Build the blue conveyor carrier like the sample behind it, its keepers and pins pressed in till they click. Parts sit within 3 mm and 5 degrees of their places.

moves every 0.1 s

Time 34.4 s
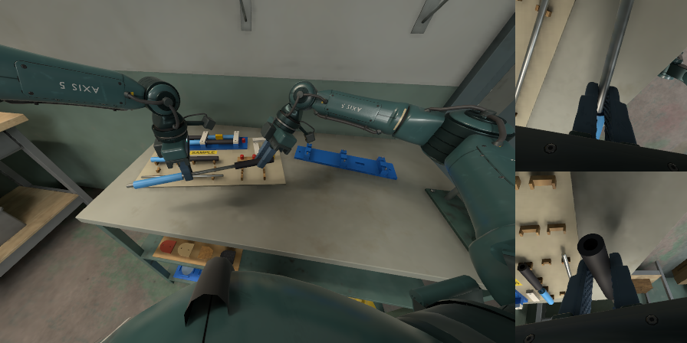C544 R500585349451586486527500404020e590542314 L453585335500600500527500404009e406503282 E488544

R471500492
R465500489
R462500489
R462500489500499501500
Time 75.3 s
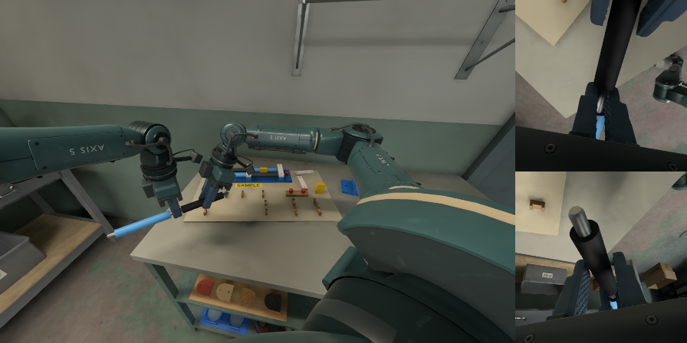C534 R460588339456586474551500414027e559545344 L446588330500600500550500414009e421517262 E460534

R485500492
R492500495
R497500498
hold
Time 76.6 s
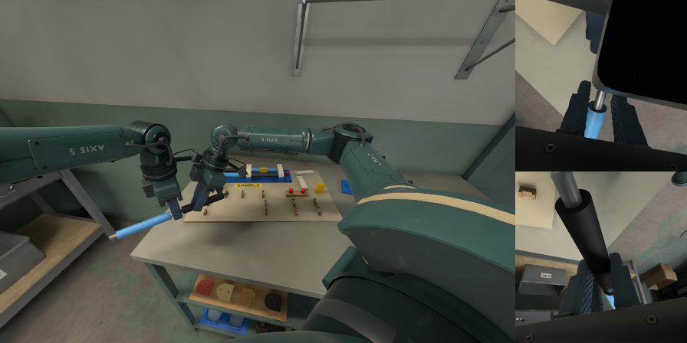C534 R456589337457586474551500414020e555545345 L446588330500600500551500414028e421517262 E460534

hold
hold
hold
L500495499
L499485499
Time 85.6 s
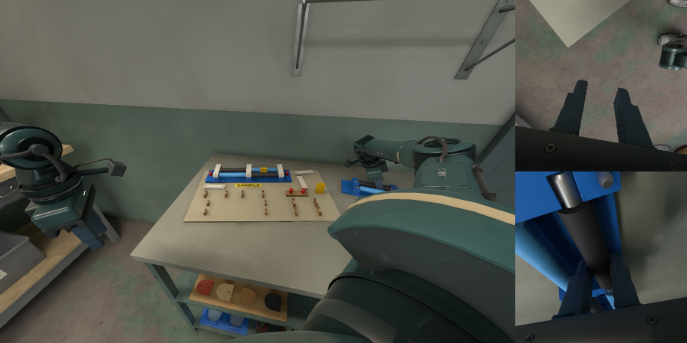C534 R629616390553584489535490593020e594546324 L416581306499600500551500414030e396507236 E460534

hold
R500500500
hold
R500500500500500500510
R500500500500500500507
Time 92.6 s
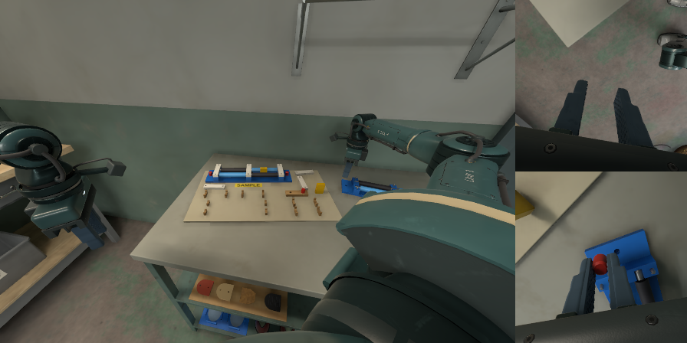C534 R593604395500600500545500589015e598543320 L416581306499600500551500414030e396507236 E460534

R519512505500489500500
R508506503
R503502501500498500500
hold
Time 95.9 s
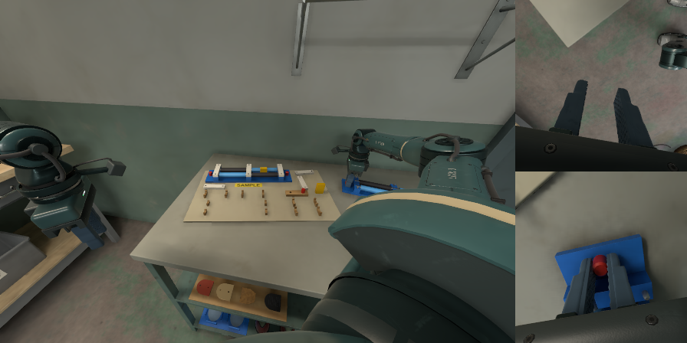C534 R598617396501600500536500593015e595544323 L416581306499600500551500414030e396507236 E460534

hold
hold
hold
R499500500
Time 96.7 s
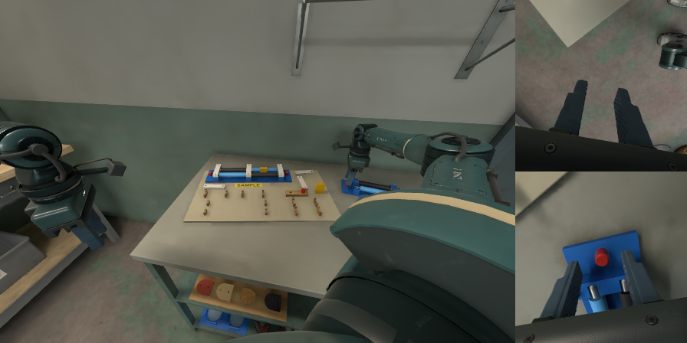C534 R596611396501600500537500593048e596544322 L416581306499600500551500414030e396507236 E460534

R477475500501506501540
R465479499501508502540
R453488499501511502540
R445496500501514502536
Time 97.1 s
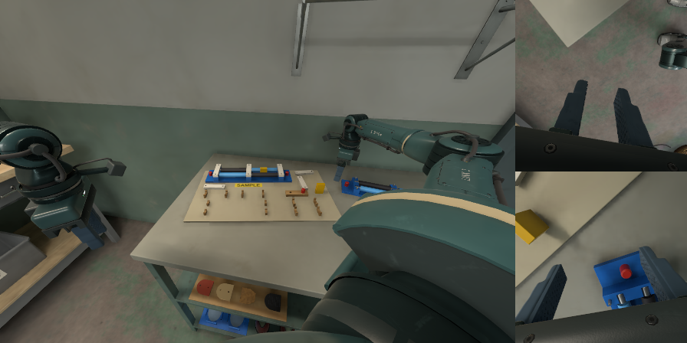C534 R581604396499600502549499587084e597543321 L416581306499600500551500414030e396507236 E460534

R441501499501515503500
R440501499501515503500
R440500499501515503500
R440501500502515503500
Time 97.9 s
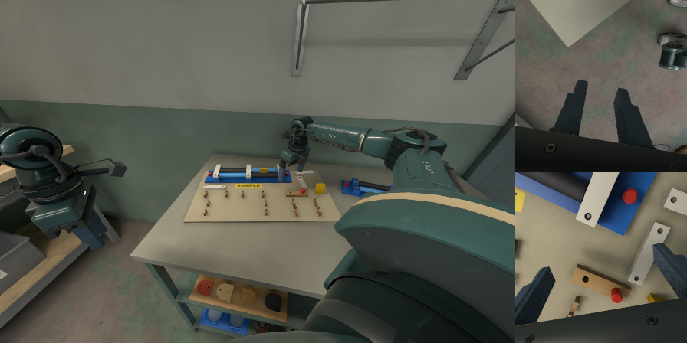C534 R531604396494599509580499560106e584544332 L416581306499600500551500414030e396507236 E460534

R441501500502515502500
R441501499502515502500
R442501500503515502500
R441501500503515502500
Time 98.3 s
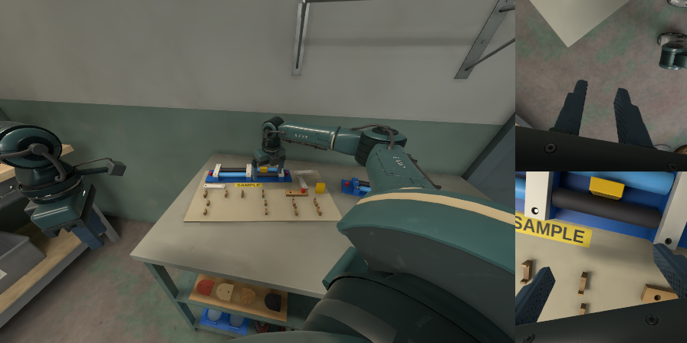C534 R507604396494599514591499541106e570545340 L416581306499600500551500414030e396507236 E460534

R442501500502515501500
R442501499502515501500
R442500499503515501500
R441500499503515501500
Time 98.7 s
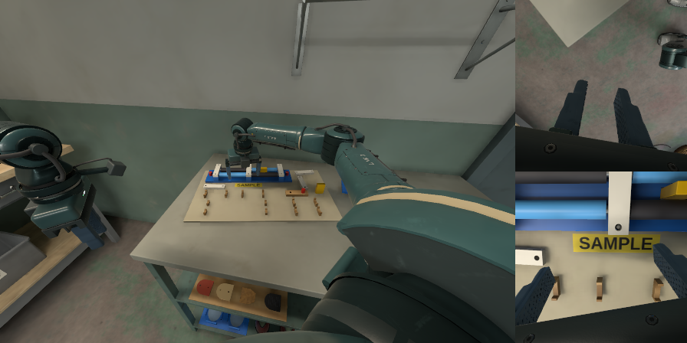C534 R482604396496598518598500521106e551547345 L416581306499600500551500414030e396507236 E460534

R441501500503514501500
R443501500503514500500
R449501500503513500500
R457500499503511500500
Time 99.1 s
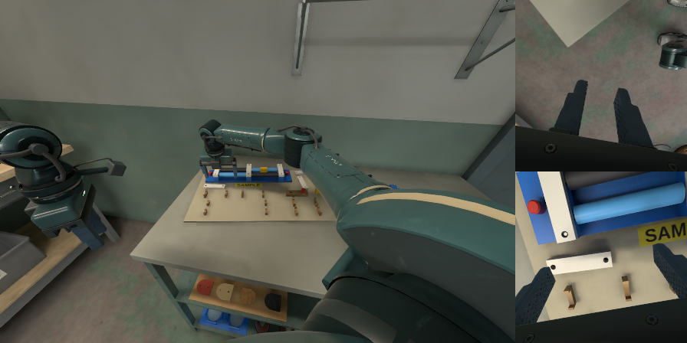C534 R460604396500597523600499501106e527547345 L416581306499600500551500414030e396507236 E460534

R470500500502507500500
R482500500501504500500
R492500500501502501500
hold
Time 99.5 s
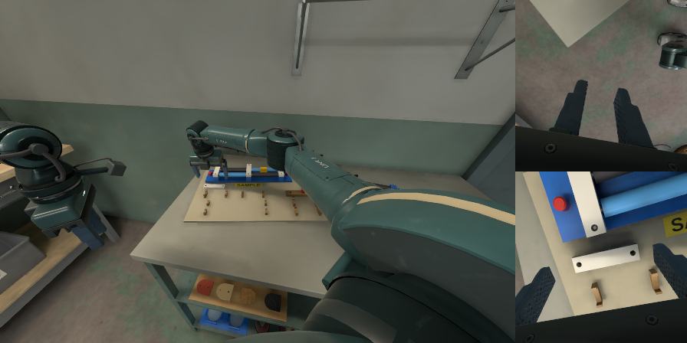C534 R453604396501597524600500495106e516547342 L416581306499600500551500414030e396507236 E460534

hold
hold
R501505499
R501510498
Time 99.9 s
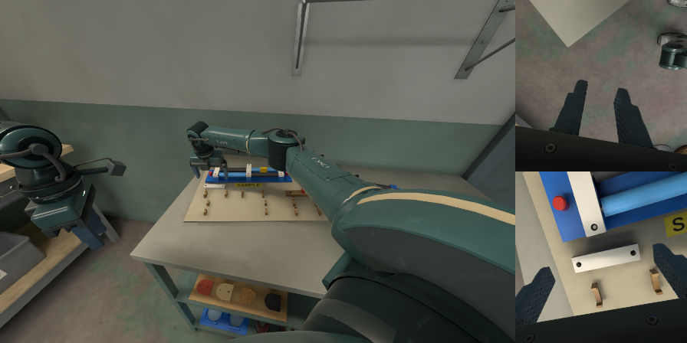C534 R453605396501597525600500495106e517548342 L416581306499600500551500414030e396507236 E460534

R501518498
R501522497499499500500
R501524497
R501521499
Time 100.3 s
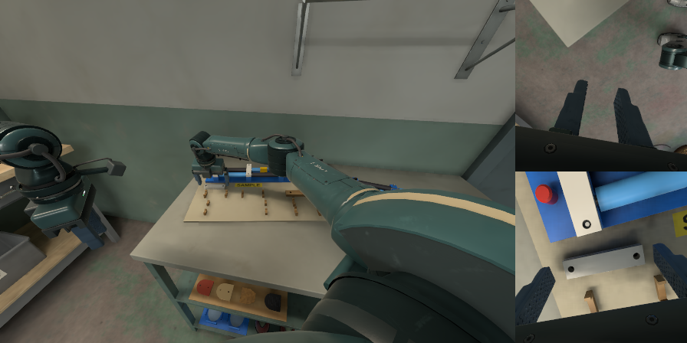C534 R454614395501597524600500496106e517552342 L416581306499600500551500414030e396507236 E460534

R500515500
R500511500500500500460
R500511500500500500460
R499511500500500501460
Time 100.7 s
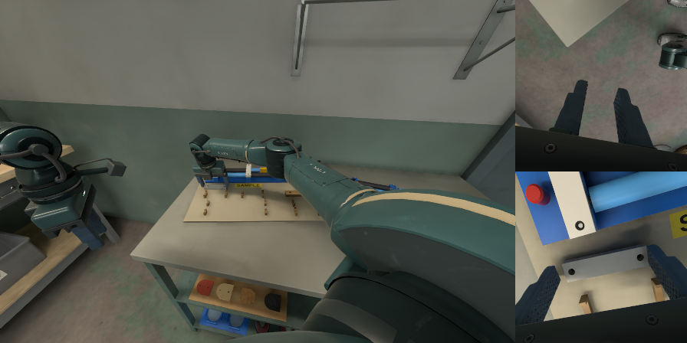C534 R454615395504597524600497496090e515553342 L416581307499600500551501414030e396507237 E460534

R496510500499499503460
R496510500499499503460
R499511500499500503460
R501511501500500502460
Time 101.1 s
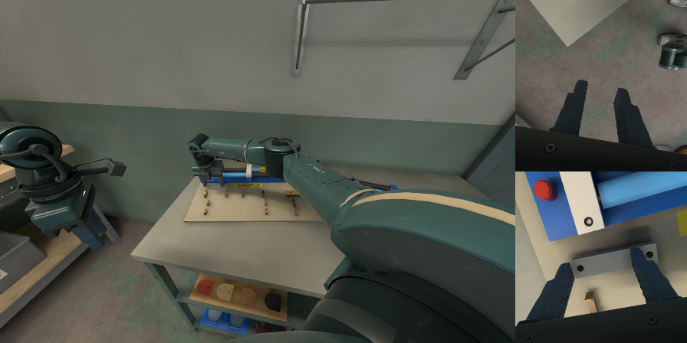C534 R453614395502597524600499496056e515553342 L416581307499600500551500414030e396507237 E460534

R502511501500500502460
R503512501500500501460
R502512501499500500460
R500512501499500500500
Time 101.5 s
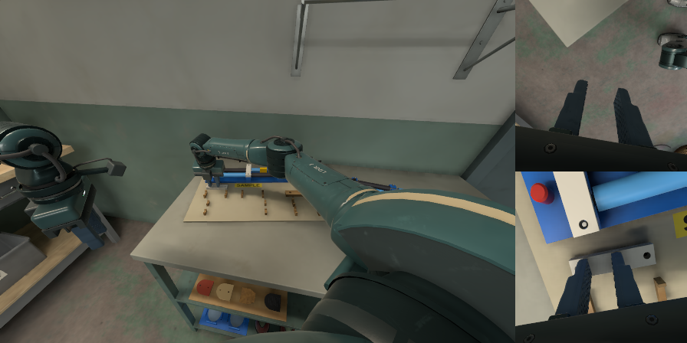C534 R454614395501597524600499496019e516553342 L416581307499600500551501414030e396507237 E460534

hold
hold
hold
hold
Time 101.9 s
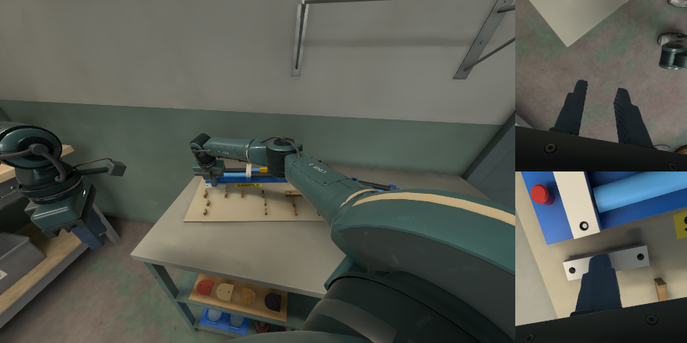C534 R454614395501597524600500496000e516553342 L416581307499600500551501414030e396507237 E460534

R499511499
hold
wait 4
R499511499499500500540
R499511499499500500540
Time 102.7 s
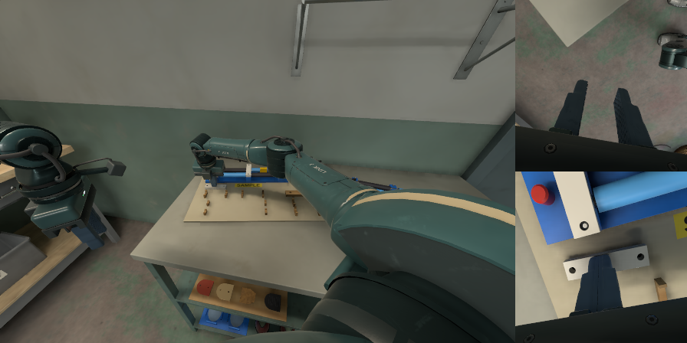C534 R453614395501597524600500496004e516553342 L416581307499600500551501414030e396507237 E460534

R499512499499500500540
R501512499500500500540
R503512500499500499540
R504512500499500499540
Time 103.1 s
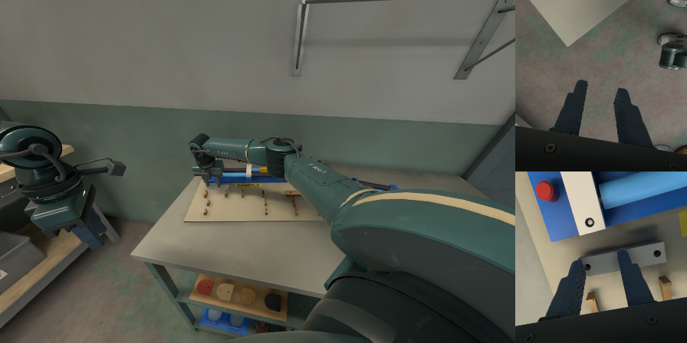C534 R453614395501597524600500497040e516553342 L416581307499600500551501414030e396507237 E460534

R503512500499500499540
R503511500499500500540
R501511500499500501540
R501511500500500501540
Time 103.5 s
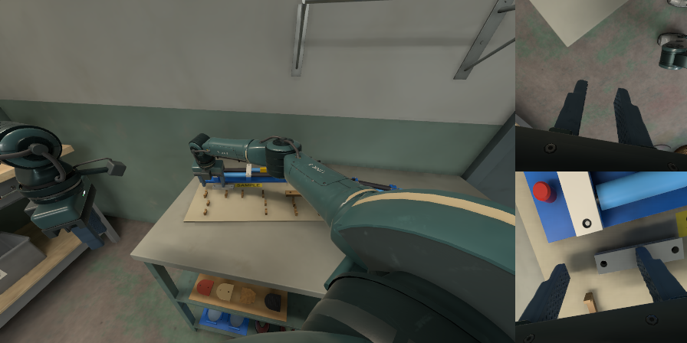C534 R453614395501597524600499497076e516553342 L416581307499600500551500414030e396507237 E460534

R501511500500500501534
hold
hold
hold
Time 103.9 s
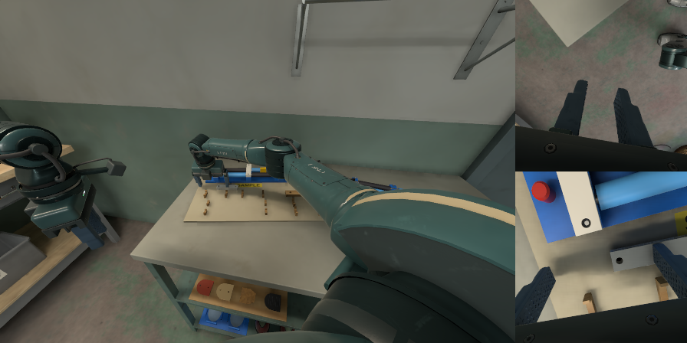C534 R453615395503597525600498497106e515553342 L416581307499600500551500414030e396507237 E460534

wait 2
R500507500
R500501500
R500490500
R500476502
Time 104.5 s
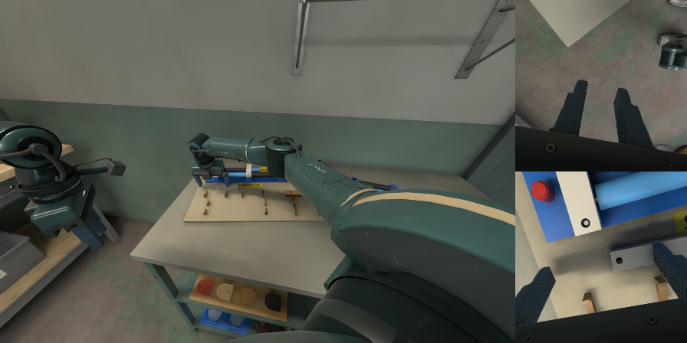C534 R454614394502597524600498497106e516552342 L416581306499600500551500414030e396507236 E460534

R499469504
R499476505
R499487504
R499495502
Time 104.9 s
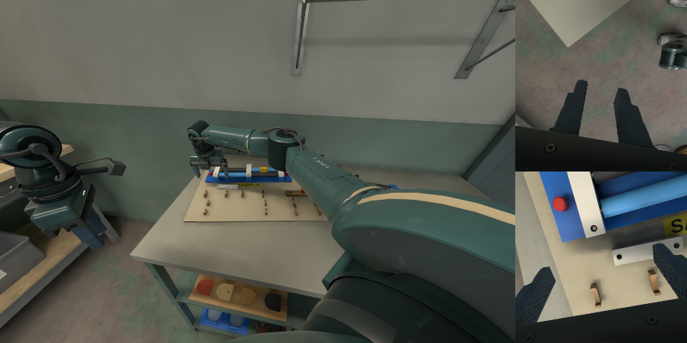C534 R453604396501597524600500497106e517547342 L416581306499600500551500414030e396507236 E460534

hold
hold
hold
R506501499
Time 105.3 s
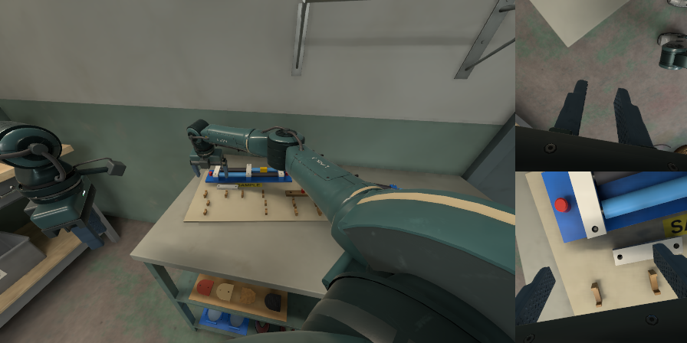C534 R453603396501597524600500497106e516547342 L416581306499600500551500414030e396507236 E460534

R513503497
R523507495e528499508
R528512493500501500500
R528517494
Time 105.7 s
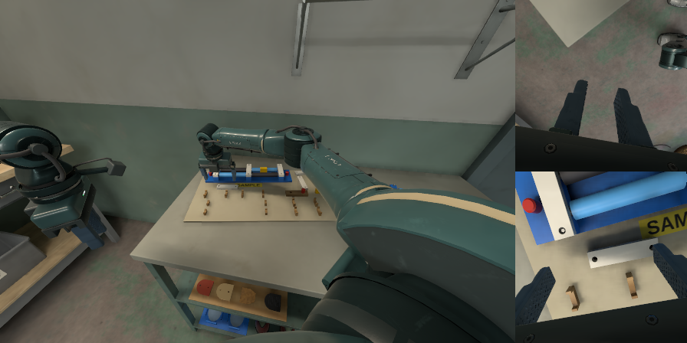C534 R463607394501597524600500496106e527547345 L416581306499600500551500414030e396507236 E460534

R523523496
R514523499
R506521500
R501514501
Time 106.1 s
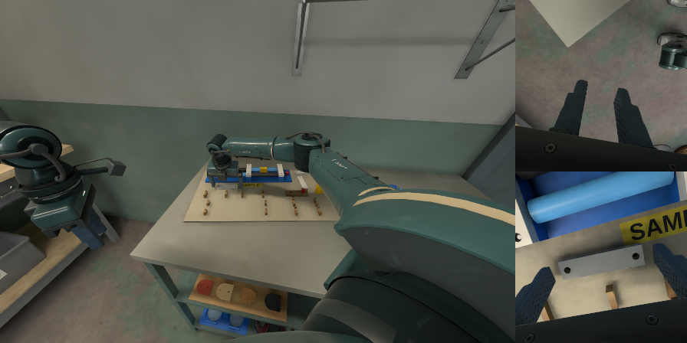C534 R468616393501597524600500496106e533551345 L416581306499600500551500414030e396507236 E460534

R500509501
R500503501501500500500
hold
R500500500
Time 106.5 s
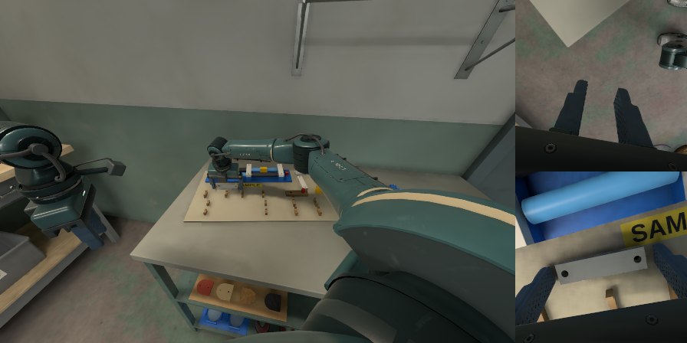C534 R468617394501597525600500496106e533552345 L416581306499600500551500414030e396507236 E460534

R500500500500500500460
R500500500500500500460
R500500500500500500460
R500500500500500500460
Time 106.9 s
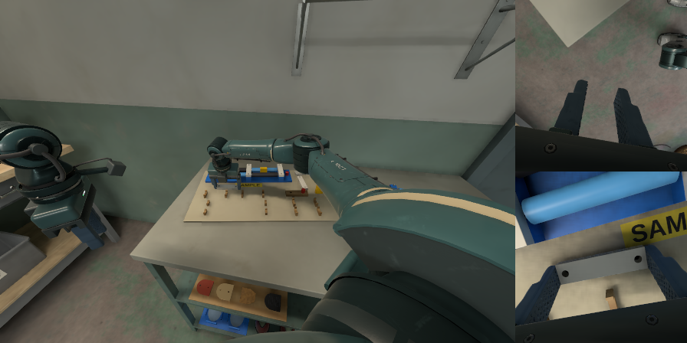C534 R468617394501597525600500496090e533552345 L416581306499600500551500414030e396507236 E460534

R500500500500500500490
R500500500500500500490
R500500500500500500490
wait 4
R500496500
R500491500
R501483500500501500500
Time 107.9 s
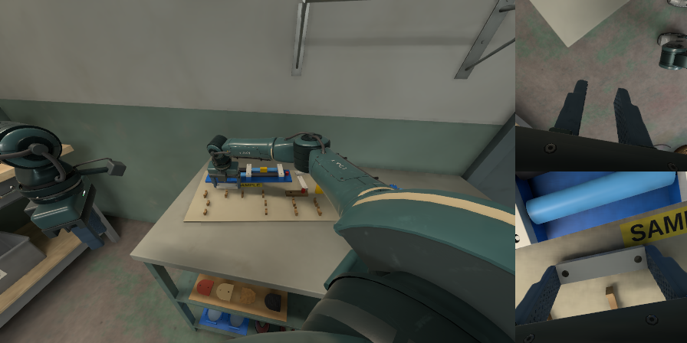C534 R468615394501597525600500496089e533551345 L416581306499600500551500414030e396507236 E460534

R504476501500503500500
R514472501500509500500
R526473501500515500500
R541481501500519500500
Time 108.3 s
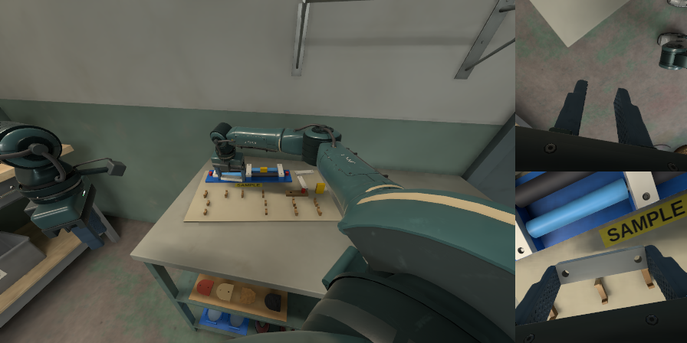C534 R475604394504597525598500481089e539547346 L416581306499600500551500414030e396507236 E460534

R552490502499522499500
R559498502499523499500
R560500501500523500500
R561500501500523500500
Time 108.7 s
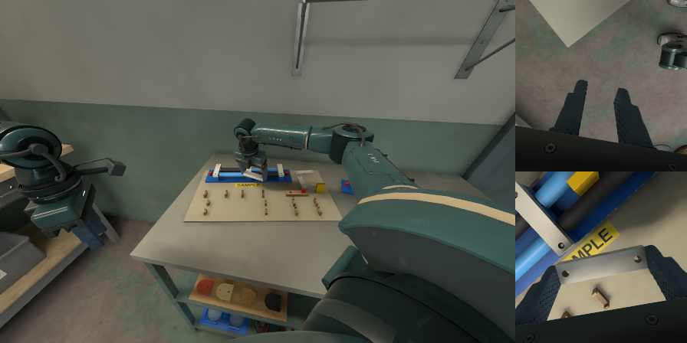C534 R500603394512597522587501450089e556545344 L416581306499600500551500414030e396507236 E460534

R561499501500524499500
R560500502499524499500
R560500501500523500500
R559499501500523500500
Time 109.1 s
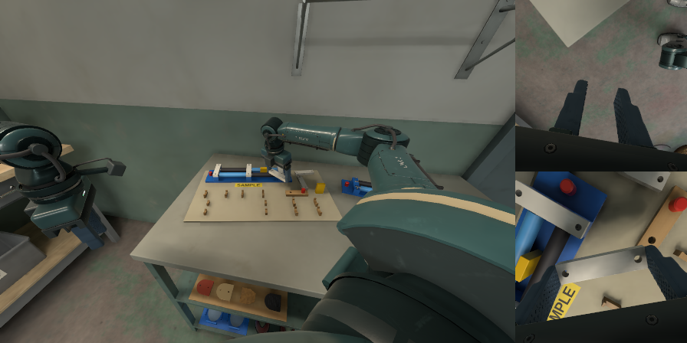C534 R525603395518597516565501424089e572545339 L416581306499600500551500414030e396507236 E460534

R559499501500523499500
R559500501499523499500
R560500501500523500500
R560499501500523500500
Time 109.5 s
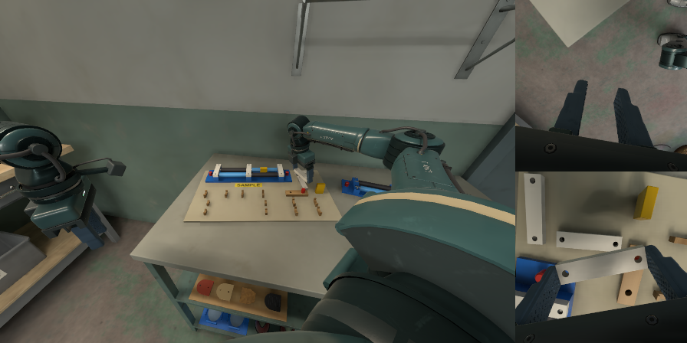C534 R549603395523597509536500407089e583544333 L416581306499600500551500414030e396507236 E460534

R559499501500523500500
R559500501500524499500
R559500501500524499500
R559499501500523500500
